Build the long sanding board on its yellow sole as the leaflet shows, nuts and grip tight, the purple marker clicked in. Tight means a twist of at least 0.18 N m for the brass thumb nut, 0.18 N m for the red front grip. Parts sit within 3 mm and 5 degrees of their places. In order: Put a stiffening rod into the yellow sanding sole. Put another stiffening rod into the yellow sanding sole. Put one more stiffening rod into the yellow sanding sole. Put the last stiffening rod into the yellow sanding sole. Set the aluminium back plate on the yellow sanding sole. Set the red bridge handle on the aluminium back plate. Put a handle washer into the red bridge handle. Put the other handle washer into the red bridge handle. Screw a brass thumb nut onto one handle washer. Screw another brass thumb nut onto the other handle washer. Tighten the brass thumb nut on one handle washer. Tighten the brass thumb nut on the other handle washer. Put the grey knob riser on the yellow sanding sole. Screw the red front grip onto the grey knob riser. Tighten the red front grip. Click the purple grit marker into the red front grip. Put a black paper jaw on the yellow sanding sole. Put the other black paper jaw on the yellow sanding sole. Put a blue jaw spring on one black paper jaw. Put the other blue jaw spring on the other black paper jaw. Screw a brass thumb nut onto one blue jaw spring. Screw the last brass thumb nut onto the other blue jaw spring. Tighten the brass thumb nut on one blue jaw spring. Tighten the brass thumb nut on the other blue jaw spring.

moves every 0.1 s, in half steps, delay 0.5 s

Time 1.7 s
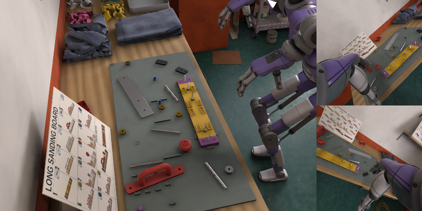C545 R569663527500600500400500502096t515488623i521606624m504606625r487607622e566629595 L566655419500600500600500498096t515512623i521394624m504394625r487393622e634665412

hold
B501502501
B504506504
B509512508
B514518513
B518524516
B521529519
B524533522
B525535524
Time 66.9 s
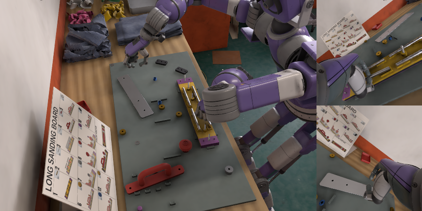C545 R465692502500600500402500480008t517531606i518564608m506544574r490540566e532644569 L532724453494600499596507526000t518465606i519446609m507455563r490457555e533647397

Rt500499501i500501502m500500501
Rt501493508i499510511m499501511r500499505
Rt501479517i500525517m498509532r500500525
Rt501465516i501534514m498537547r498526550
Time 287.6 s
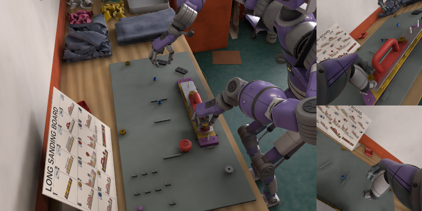C545 R492692509500600500402500481037t515521625i524572625m506573626r490540566e543631584 L530715439499600500598501481019t521471624i524435625m506438625r490458556e587640371

Lr500501505
Lr500500504
Lt499500500
hold
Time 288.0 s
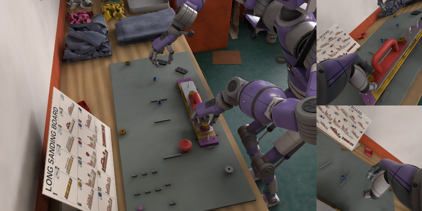C545 R492692509500600500402500481037t515521625i524572625m506573626r490540566e543631584 L530715439500600500598500481032t519477624i523429626m506429625r490459559e587640371

hold
R498500519 L500484500
R495500540 L502468495500498500500
R491498568 L510464474498494499500
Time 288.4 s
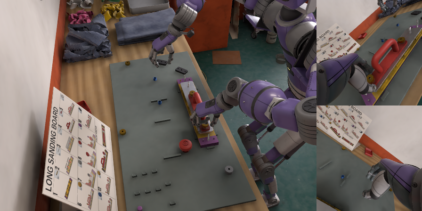C545 R492692509500600500402500481037t515521625i524572625m506573626r490540566e543631584 L530715439500600500598500481036t516479624i523428626m506427625r490460565e587640371

R486498588 L520470447500488500500
R486498588 L529480417500480500500
R491498568 L537492394500474500500
R494498537 L539502386500472500500
L540510384500474500500
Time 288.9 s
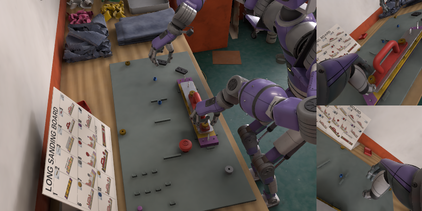C545 R491692512500600500402500481037t515521625i524572625m506573626r490540566e545632587 L530712439500600500598500482036t515479624i523428626m506427625r490460566e588639370

R500500500 L537520389498474499500
L535528399499476497500
L525536430499484497500
L515538458500490500500
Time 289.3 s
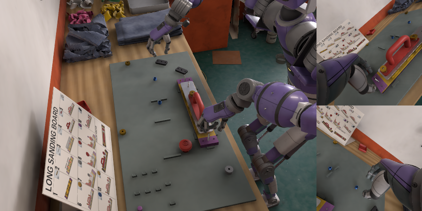C545 R489692529500600499402500481037t515521625i524572625m506573626r490540566e555636597 L536707423499600500600501495036t515479624i523428626m506427625r490460566e607642364

L506526483
hold
hold
hold
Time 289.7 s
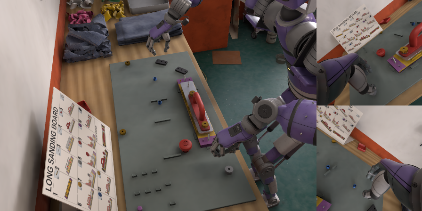C545 R489691531500600499402500481037t515521625i524572625m506573626r490540566e556637598 L544711400500600500599500513036t515479624i523428626m506427625r490460566e632650364

L498516499t500502500i500498500m500498500
L498532499
L498536499
L499532502
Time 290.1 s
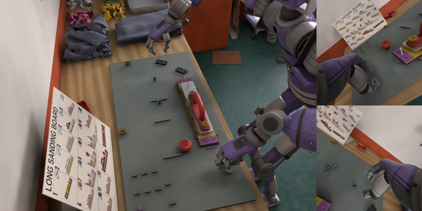C545 R488691531500600500402500481037t515521625i524572625m506573626r490540566e556637598 L546716394500600500598500518036t515479624i523428626m506427625r490460566e636651364

L499524502
L500516500
L500506500
hold
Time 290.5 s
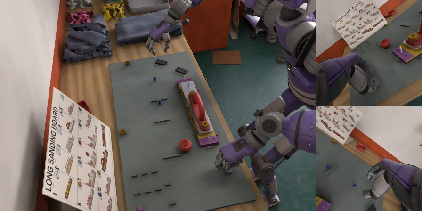C545 R488691531500600500402500481037t515521625i524572625m506573626r490540566e556637598 L546720394500600500598500518038t515480624i523426626m506426625r490460566e635651364

hold
L500500500t500495500i500505500m500505500
hold
Lt500495500i500505500m500505500
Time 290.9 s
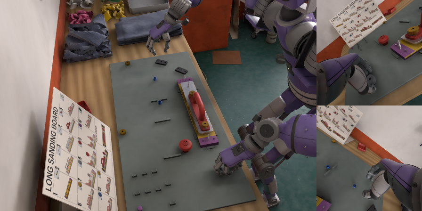C545 R488691531500600500402500481037t515521625i524572625m506573626r490540566e556637598 L546725394500600500598500518040t515480624i523426626m506425625r490460566e632651364

Lt500496500i500506500m500505500
Lt500496500i500506500m500505500
Li500506500m500505500
Lt500496500i500506500m500505500
Lt500501500i500501500m500505500
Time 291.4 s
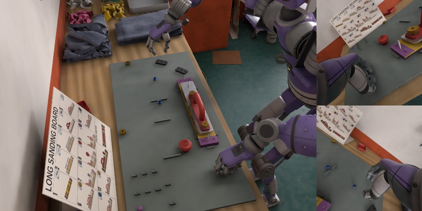C545 R488691531500600500402500481037t515521625i524572625m506573626r490540566e556637598 L546725395500600500598500518033t515477624i523429626m506429625r490460566e632651364

Lt500496499i500503499m500501499
Lt501488497i499505498m500503498r500500498
Lt501483495i499507497m500505497r500500497
Lt501487497i499505498m500504498
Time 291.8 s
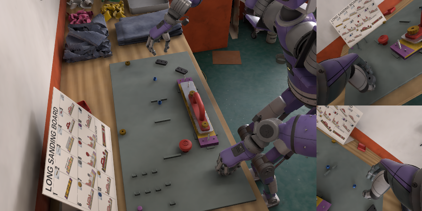C545 R488691531500600500402500481037t515521625i524572625m506573626r490540566e556637598 L546725395500600500598500518024t515473624i523435626m506434625r490460566e632651364

Li499507498m500505498r500500497
Lm500506498r500500497
L500494500
L500486500r500500497
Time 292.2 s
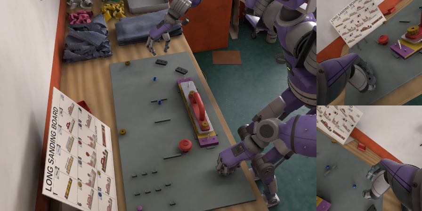C545 R488691531500600500402500481037t515521625i524572625m506573626r490540566e556637598 L546725395500600500598500518022t515473624i524437626m506436625r490460566e632651364

L500474500
L500462500r500499497
L500466500
L500480500
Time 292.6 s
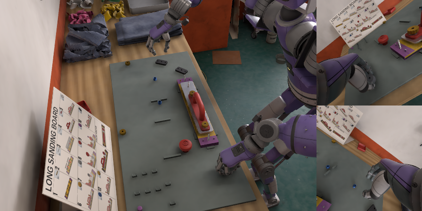C545 R488691531500600500402500481037t515521625i524572625m506573626r490540566e556637598 L546725395500600500598500518020t515472624i524437625m506436625r490460562e632651364

Lm500505498r500499499
L500500500
hold
L495488502r499499499
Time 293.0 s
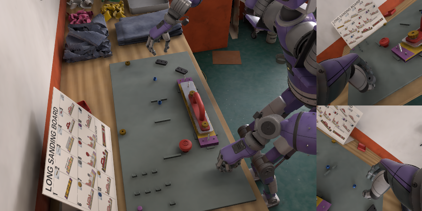C545 R488691531500600500402500481037t515521625i524572625m506573626r490540566e556637598 L546720394500600500598500518020t515472624i524437625m506436625r490460558e634651364

L484466506
L470444523
L457434551
L452434577
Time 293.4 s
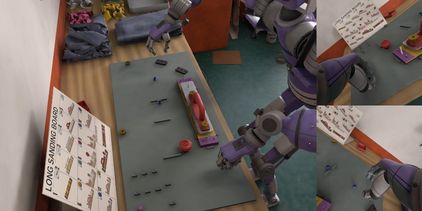C545 R488691531500600500402500481037t515521625i524572625m506573626r490540566e556637598 L546718395500600500598500518020t515472624i524437625m506436625r490458557e635651364

L452444595t501487497
L455456607t501485496i499508498m500506498
L457464614t501484496m500507498
L460474616t501483495i499509497m500508497e359460548
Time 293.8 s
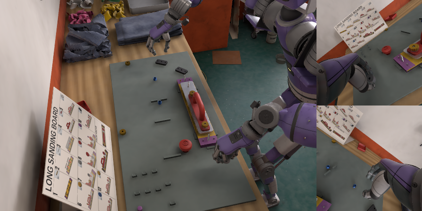C545 R489691531500600500402500481037t515521625i524572625m506573626r490540566e556637598 L542709398500600500598500518020t515472624i524437625m506436625r489457556e632650363

L462478621i498509497e363456560
Re501490498 L467484621
L469490620
L471494621
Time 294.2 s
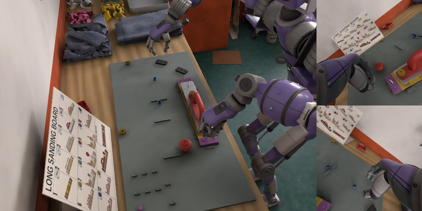C545 R488691531500600500402500481037t515521625i524572625m506573626r490540566e556637598 L532698418500600500598500518020t515472624i524437625m506436625r489457556e608642364

L473498626e397486609
L476500625e412490611
L478504624e425496615
L484512622e436506620
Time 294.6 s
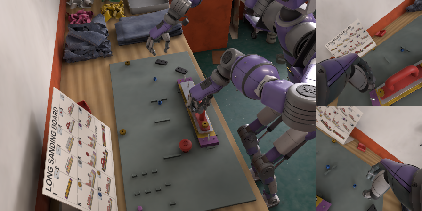C545 R488692531500600500402500481037t515521625i524572625m506573626r490540566e556636598 L524694443500600500598500518020t515472624i524437625m506436625r489457556e579634376

L488518622e448512619
L497524613e461522610
L509534596e473522598
L516540567e484524569
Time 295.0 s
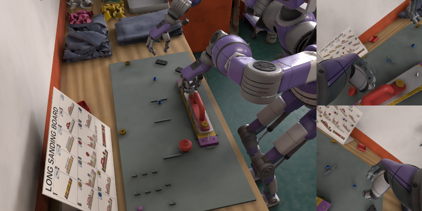C545 R488691531500600500402500481037t515521625i524572625m506573626r490540566e556635598 L518694470500600500598500518020t515472624i524437625m506436625r489457556e558631397

L515536535
L508526510
Lt501489497i499506498m500505498
hold
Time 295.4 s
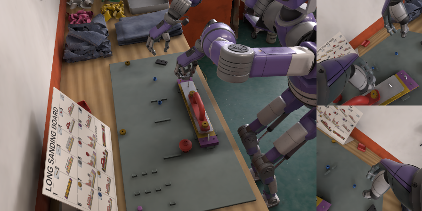C545 R488692531500600500402500481037t515521625i524572625m506573626r490540566e556635598 L516698494500600500598500518020t515472624i524437625m506436625r489457556e546633422

L500500500
hold
L500504500
L502512501
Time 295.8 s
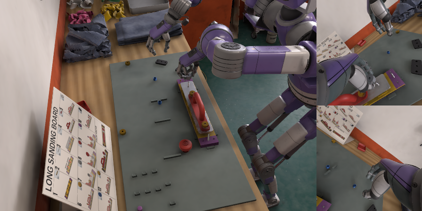C545 R488692531500600500402500481037t515521625i524572625m506573626r490540566e556635598 L518705501500600500598500518020t515472624i524437625m506436625r489457556e543638432

L502520501498500499500
L502526501
L500530500
L500532500
L500530500
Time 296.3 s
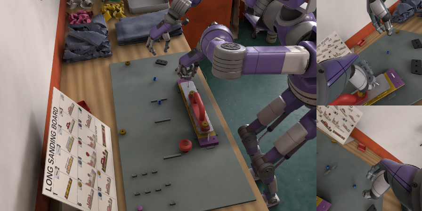C545 R488691531500600500402500481037t515521625i524572625m506573626r490540566e556635598 L518705501500600500598500518020t515472624i524437625m506436625r489457556e543638432

L500528500
L500524500
L500518500
L500510500
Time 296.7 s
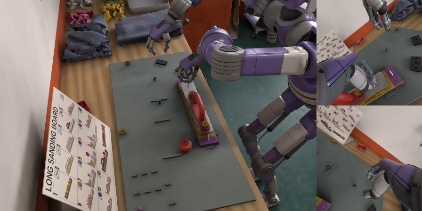C545 R488691531500600500402500481037t515521625i524572625m506573626r490540566e556635598 L519710501500600499598500518020t515472624i524437625m506436625r489457556e543641433

Le499496502
hold
hold
hold
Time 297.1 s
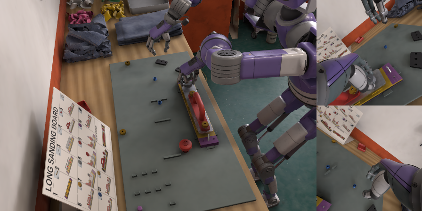C545 R488691531500600500402500481037t515521625i524572625m506573626r490540566e556635598 L519716501500600499598500518020t515472624i524437625m506436625r489457556e543645434

Rt500495500i500505500m500505500 Lt501494498i500503499m500503499
Rt500489500i500511500m500511500 Lt500499500i500500501m500501500
Rt500487500i500513500m500513500 Lt500501500i500499500m500499500
Lt500501500i500498500m500498500
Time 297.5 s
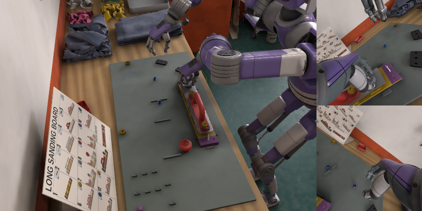C545 R489692531500600500402500481037t515521625i524572625m506573626r490540566e556635598 L519717501500600500598500518020t515472624i524437625m506436625r489457556e543645434

Lt500502500i500498499m500497500
Lt500503500i500497500m500497500
Lt500506500i500492500m500493500r500501504
Lt500505500r501502506
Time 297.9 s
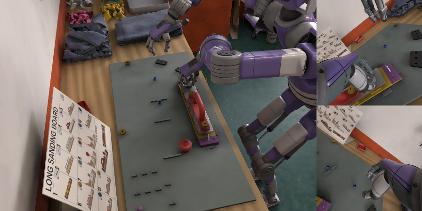C545 R488691531500600500402500481045t515517625i524577626m506577626r490540566e556635598 L519717501500600499598500518021t516473624i524437625m506436625r489457556e543645434

Lr501502508
hold
Lr500501504
Lr500500502
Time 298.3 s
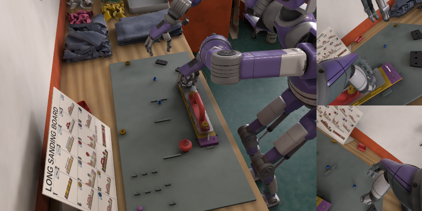C545 R488691531500600500402500481063t515508625i524586625m506586626r490540566e556635598 L519717501500600499598500518026t515475624i524434625m506433625r489457556e543645434

hold
Lr500500501
L500492500
L500474500
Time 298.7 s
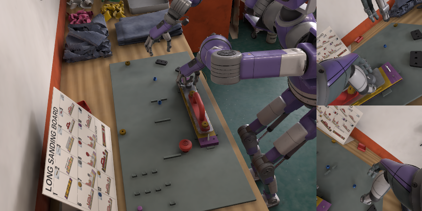C545 R488691531500600500402500481064t515507625i524586625m506586626r490540566e556635598 L519717501500600499598500518037t515480624i524427625m507427625r490460564e543645434

L500450491
L497428479e507452470
R502500490 L494422451
R506500472500498500500 L490432421
R510500445500492500500 L488448396
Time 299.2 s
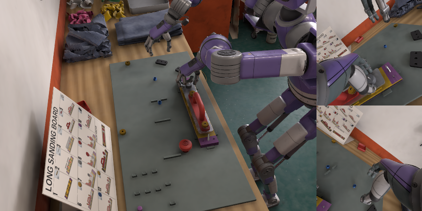C545 R488691531500600500402500481064t515507625i524586625m506586626r490540566e556635598 L519716501500600499598500518038t515480624i524427625m507427625r490460566e543645434

R513502418501486498500 L487462384e544474390
R517502400502478501500 L486474381501498498500e553482388
R520502393500470500500 L486480381e562488394
R521504391500464500500 L487486380e568500399
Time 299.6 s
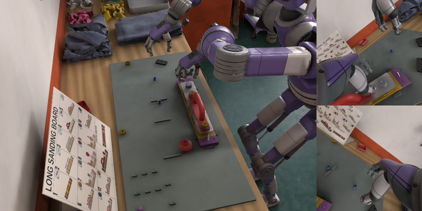C545 R489691530500600499402500481064t515507625i524586625m506586626r490540566e556635597 L518702494500600500598500518038t515480624i524427625m507427625r490460566e544637428

R520504393500462500500 L486488381e573506408
R520504393500456500500 L485490379e578508415
R520508393498454499500 L486496377e585508420
R519508396498452499500 L485496379e584512431
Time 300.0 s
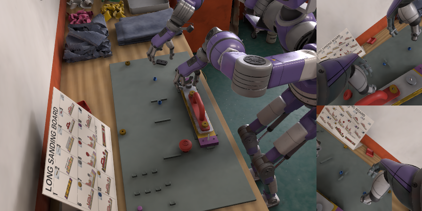C545 R492692512500600500405500469064t515507625i524586625m506586626r490540566e548632590 L515694470500600500598500519038t515480624i524427625m506427625r490460566e553631405

R521508397498450499500 L485498379e581516443
R518506398497450501500 L485496379e576514453
R519510401499450502500 L485500379
R518510403500448500500 L484500381
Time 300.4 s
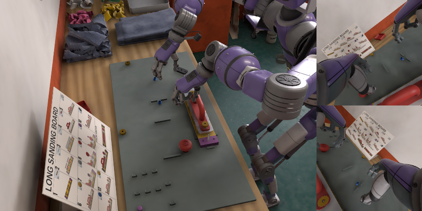C545 R496693489500600501418501443064t515507625i524586625m506586626r490540566e538629576 L513692445500600500598499518038t515480624i524427625m506427625r490460566e569632384

R517514400498446499500 L486502377
R516516402498446499500 L486500381499500502500
R518518403499446502500 L486500381e541506488
R519520405499446502500 L488502396
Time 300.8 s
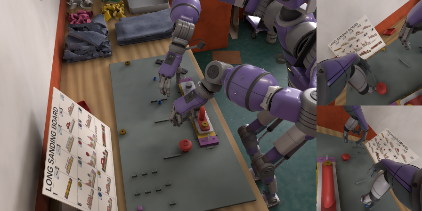C545 R501695468500600500443500418064t515507625i524586625m506586626r490540566e530630562 L510691420501600500598499519038t515480624i524427625m506427625r490460566e586635372

R516524408499444502500 L490500416
R516532413500446500500 L494500447
R515540414500448500500e522552385 L496500474
R512544435497460501500e524542403
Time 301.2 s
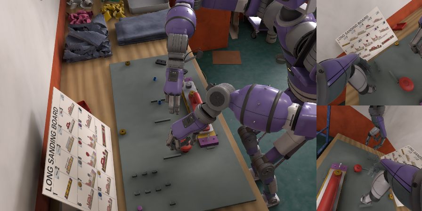C545 R505697447501600501480501402064t515507625i524586625m506586626r490540566e525636544 L507692394500600500598500518038t515480624i524427625m506427625r490460566e598639366

R508548459497474501500e523536436
R500538485499490502500
R499520497
L500500500
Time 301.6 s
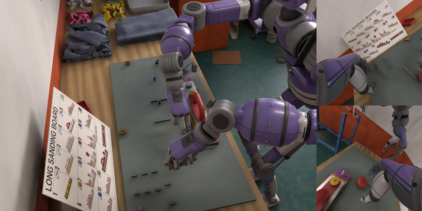C545 R509703428501600501519501402064t515507625i524586625m506586626r490540566e525648522 L505692379500600500598500519038t515480624i524427625m506427625r490460566e602640365

hold
hold
R497518501
R497534501
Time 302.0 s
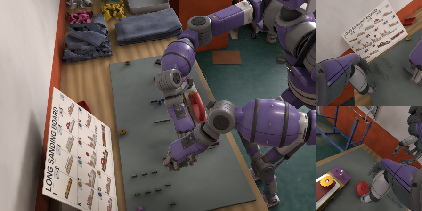C545 R510712420501600500535500406064t515507625i524586625m506586626r490540566e530656507 L505692379500600500598500519038t515480624i524427625m506427625r490460566e602640365

R500540500 L500500500
R500532500
R500526500
R500518500
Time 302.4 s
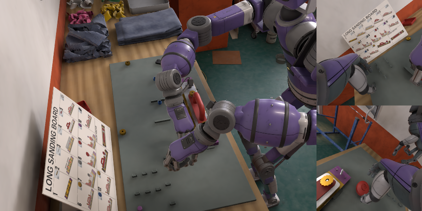C545 R510712420500600500535500406064t515507625i524586625m506586626r490540566e530656508 L505692378500600500598500519038t515480624i524427625m506427625r490460566e602640365

hold
hold
hold
Rt500505500i500495500m500495500
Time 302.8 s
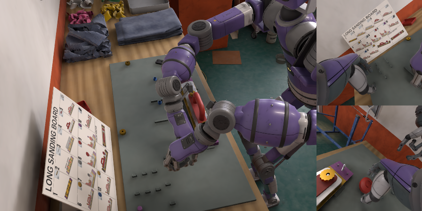C545 R510720420500600500535500406064t515507625i524586625m506586626r490540566e531660507 L505692378500600500598500519038t515480624i524427625m506427625r490460566e602640365

hold
Ri500495500m500495500
Rt500504500i500495500m500495500
Rt500504500i500495500m500495500
Ri500495500m500495500
